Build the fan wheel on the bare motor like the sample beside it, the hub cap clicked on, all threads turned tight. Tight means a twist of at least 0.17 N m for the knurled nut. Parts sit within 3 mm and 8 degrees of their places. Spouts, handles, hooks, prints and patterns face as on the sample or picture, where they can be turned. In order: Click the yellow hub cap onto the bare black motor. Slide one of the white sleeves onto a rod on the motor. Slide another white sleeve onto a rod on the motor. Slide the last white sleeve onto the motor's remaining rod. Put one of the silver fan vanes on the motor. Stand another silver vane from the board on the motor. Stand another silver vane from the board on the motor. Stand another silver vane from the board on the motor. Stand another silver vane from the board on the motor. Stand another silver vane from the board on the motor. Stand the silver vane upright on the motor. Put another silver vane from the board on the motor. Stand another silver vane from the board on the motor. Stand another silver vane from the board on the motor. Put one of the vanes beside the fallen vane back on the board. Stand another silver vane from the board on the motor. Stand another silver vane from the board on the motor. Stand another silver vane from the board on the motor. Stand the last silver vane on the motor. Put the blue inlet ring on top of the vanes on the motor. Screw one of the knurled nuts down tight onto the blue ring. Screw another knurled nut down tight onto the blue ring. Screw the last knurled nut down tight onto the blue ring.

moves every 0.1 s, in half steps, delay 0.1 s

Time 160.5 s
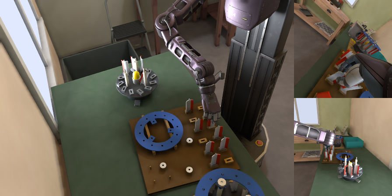C547 R548729426500600500523500403015t513526605i520553606m505553605r492533555l482533550e507669503

hold
Rt500505500i500494500m500495500
hold
Rt500505500i500494500m500495500
Rt500505500i500494500m500495500
Rt500505500i500494500m500495500
Rt500505500m500495500
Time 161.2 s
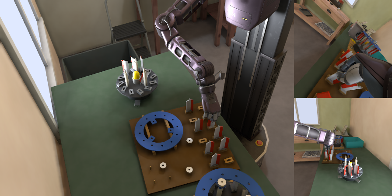C547 R548729426500600500523500403000t513532605i520545606m505545606r492533555l482533550e507669503

R500488500t500504499m500499499
R500468500t501508497i499497499m500499498r500500498l500500498
R494440506i499498499
R484416515t501510497i499495498m500494498r500500497l500500498
R465406528l500500498
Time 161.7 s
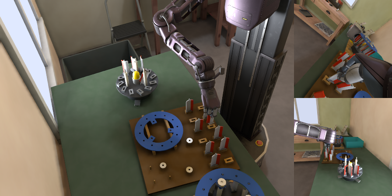C547 R546718427500600500523500403000t512533605i520542605m506545605r492533553l482533548e504662505

R448412541
R432428551t502511497i500499500r500501498l500501498e453444567
R422446558500500500500e457452577
R417456563e463460585
R415464565t502510497i499496499r500501499e470468590
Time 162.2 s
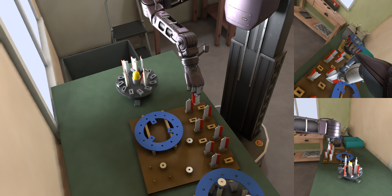C547 R528700440500600499523499403000t512533605i521542606m506544606r492534551l482534545e492649522

R414468566500500500500e477474591
R415470565e484480590
R414470563500498500500e491484583
R414468563e495482582
R412468565
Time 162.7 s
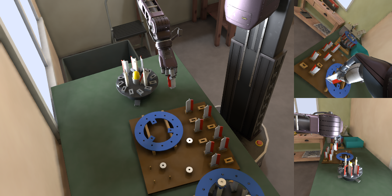C547 R504692457500600498524498403000t513533605i522542606m506544606r492535550l482534545e488644545

R412468565500500500500
R414468563499500501500
R414472566
R412478565
R412484565500500500500
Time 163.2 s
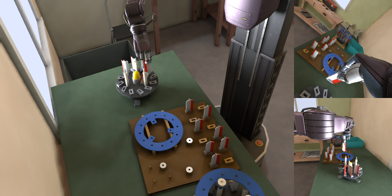C547 R481685473500600497524497403000t513533605i522542606m506544606r492535550l482534545e489643561

R411494566t502510497e506496530
R409504567499498501500
R414522563
R424548556
R437572547
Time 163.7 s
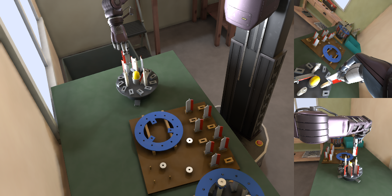C547 R458689490500600496525496403000t513533605i522542606m506544606r492535550l482534545e490645565

R455592534
R474592519
R487576510
R496550504
R501522501
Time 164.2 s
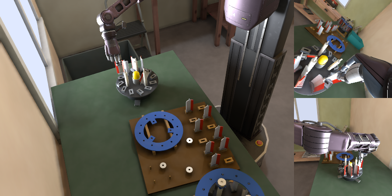C547 R450709495500600496525496403000t513533605i522542606m506544606r492535550l482534545e491654561

hold
hold
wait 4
R504496499
hold
hold
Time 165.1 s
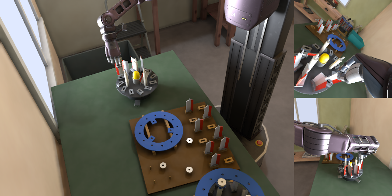C547 R450710495500600496525497403000t513533605i522542606m506544606r492535550l482534545e491654561

hold
R504502499501506501500e500492506
R503506497503512503500
R503510497503514503500
R501514499503512503500
R503518500
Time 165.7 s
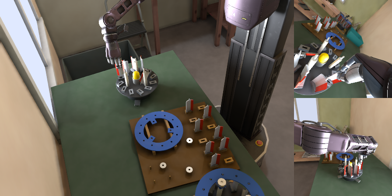C547 R450711495498600498517499402000t513533605i522542606m506544606r492535550l482534545e491654562

R503518500
R504512499
hold
hold
hold
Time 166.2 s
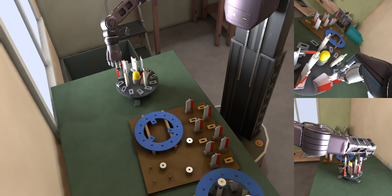C547 R450714495497600499516499401000t513533605i522542606m506544606r492535550l482534545e491655562

hold
R501500499501500499500t501505499i499498499m499497499
R501498499t500501500i500499500m500499500
Rt500498500i500502501m500502500
R503494500t500496500i500504501m500505500
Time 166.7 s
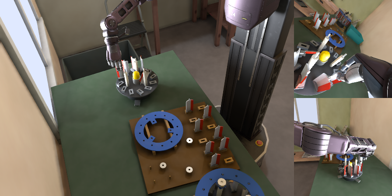C547 R450714495498600499516500401000t513531606i522543606m506545606r492535550l482534545e491655562

R503478500t500491499i500511500m500510499r500500501l500500501
R503458500t500493499i499510500m500507500r500500502
R503446500500492500500t500497499i500509500
R504442499500482500500t500501500i499502499r500500502l500500501
R503450497500472500500l500500501
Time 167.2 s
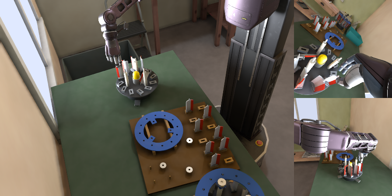C547 R450704495498600499521499402016t513525605i521554606m506553606r492535552l482534546e491651562

R501458499501464499500t500501500i499499499m499499500r500500502l500500501
R501464499501460499500l500500501
R503468497501462499500l500500501e491482453
R504474499501468499500r500499501l500500501e491472459
R504482499501476499500r500499502l501499502e494468465
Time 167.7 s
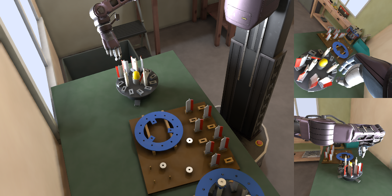C547 R450696494500600499551500414014t513526605i520553605m505552606r492535554l482534548e489646552

R501488501e498478480
hold
R504500502
hold
hold
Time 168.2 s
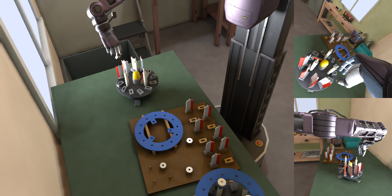C547 R450694495500600500555500417014t513526605i520553605m505552606r492534556l482533550e488644550

B500503498
B502511492
B504522485
B507533477
B509544470
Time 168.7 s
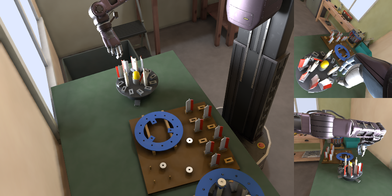C547 R453695494500600500552500414014t513526605i520553605m505552606r492534556l482533550e494643547

B511552465
B512558461
B513562458
B513565455
B513563456
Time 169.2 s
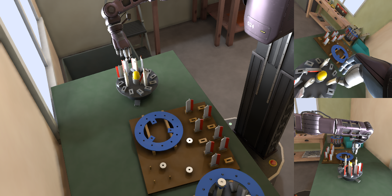C547 R464694488500600500538500408014t513526605i520553605m505552606r492534556l482533550e513644535

B513561457
B513557460
B511551465
B509542471
B506532478
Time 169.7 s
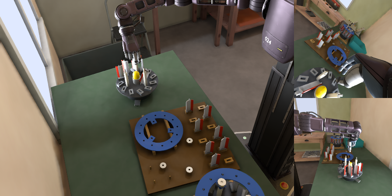C547 R474694481500600500525500403014t513526605i520553605m505552606r492534556l482533550e528644522

R501500504500498500500 B504522485
B502510493
hold
hold
hold
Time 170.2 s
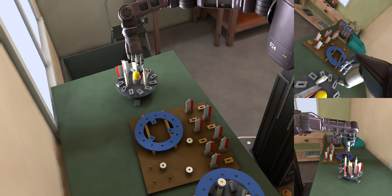C547 R475695481500600500523500403014t513526605i520553605m505552606r492534556l482533550e531644518

hold
hold
hold
hold
hold
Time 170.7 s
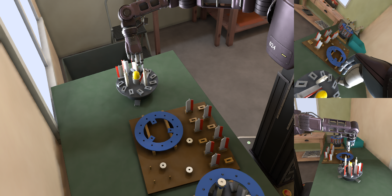C547 R475694480500600500523500403014t513526605i520553605m505552606r492534556l482533550e531644518

R523504481
R545510460
R568514441
R578518431
R585522424e514498526
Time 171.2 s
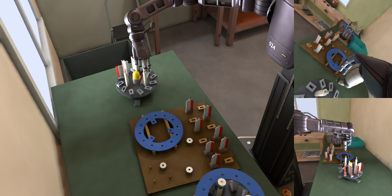C547 R487698470500600500523501403014t513526605i520553605m505552606r492534556l482533550e534644526

R585522421
R584520423
R584520423
R585522424
R585522424
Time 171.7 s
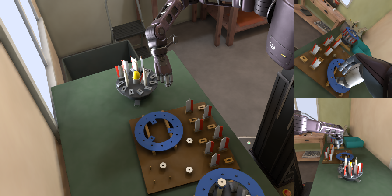C547 R509704450500600500523500403014t513526605i520553605m505552606r492534556l482533550e535645527

R584520423e484498471
R584520423
R584520423
R584522423
R582522424
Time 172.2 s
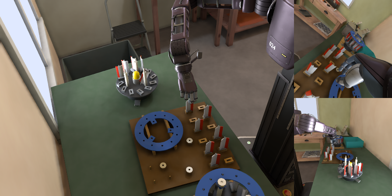C547 R530709431500600500523500403014t513526605i520553605m505552606r492534556l482533550e530646515

R582522424
R584526425
R578532431500500500500
R558538447
R532540470
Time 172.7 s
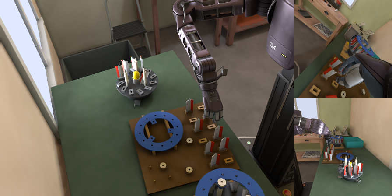C547 R550717413500600500524500403014t513526605i520553605m505552606r492534556l482533550e526654497

R514526489
hold
hold
R501500499
hold
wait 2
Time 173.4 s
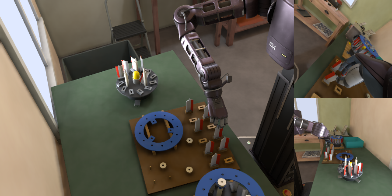C547 R551721412500600500523500403014t513526605i520553605m505552606r492534556l482533550e527657495

hold
hold
R501500499
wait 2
R503520497
R504538496
R504542496e506522492
R502532496e504516493
R501520499e503510497
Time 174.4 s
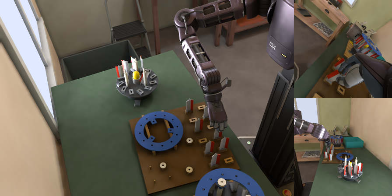C547 R551727412500600500523500403014t513526605i520553605m505552606r492534556l482533550e528662494

hold
hold
hold
Rt500506500i500495500m500494500
hold
Rt500506500i500495500m500494500
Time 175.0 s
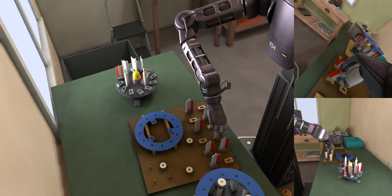C547 R551729412500600500523500403009t513528605i520551605m505549606r492534556l482533550e528662494

Rt500506500i500495500m500494499
Ri500495500
Rt500503499i500498500m500498499
Rt500508497i499498499m500497498r500500499
Rt501509497r500500497l500500498
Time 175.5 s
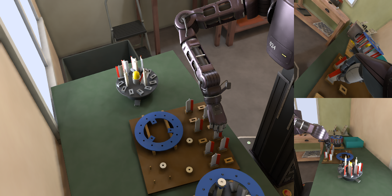C547 R551729412500600500523500403002t513531605i521546606m505545606r492534556l482533550e528662494

R501488499i499497498m500496498
R501466499500502500500l500500498
R494438503500506500500r500500498l500500498
R481414512500516500500
R467404523500526500500r500500498l500501498
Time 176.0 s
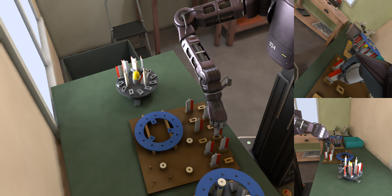C547 R550720413500600500520500402001t513532605i520547605m506546606r492534552l482533547e527656497

R454404536500536500500
R441414545500544500500e509450564
R431430552500552500500r499501499e514456570
R421446556500560500500e518466565
R414460563499566501500
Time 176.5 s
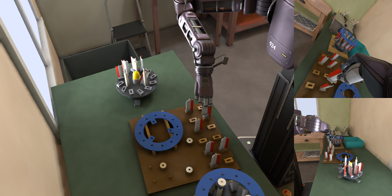C547 R535698424500600500482500402001t513532605i520547605m506546606r492534550l482534545e529644514

R412472565499568501500
R409480567500568500500
R410482565501568501500
R408482566501568501500
R408482566500570503500
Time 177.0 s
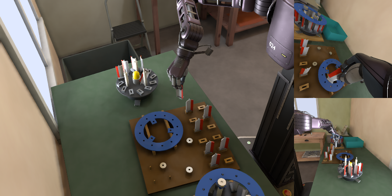C547 R511692441499600499429499430001t513532605i520547605m506546606r491535550l482534545e534642526

R408484566500570503500e507490513
R409484567501568501500e500486500
R409482567501568501500e495484491
R408482566501568501500
R410482565501568501500
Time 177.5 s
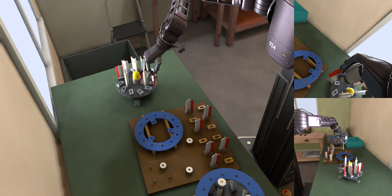C547 R486687459498600499401498485001t513532605i520547605m506546606r491535550l482534545e534640526

R411484563501568501500
R408484566503570503500
R408486566504570502500
R407490565504570502500e472408413
R417510558503562503500e474426406
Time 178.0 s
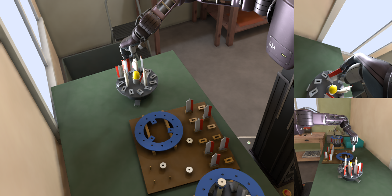C547 R462684476499600501411499545001t513533605i520547605m506546606r491535550l482534545e529632513

R430534554503552506500e476488415
R455574534501534504500e479544434
R478602515501516501500e485572456
R493602504
R500582497501500501500
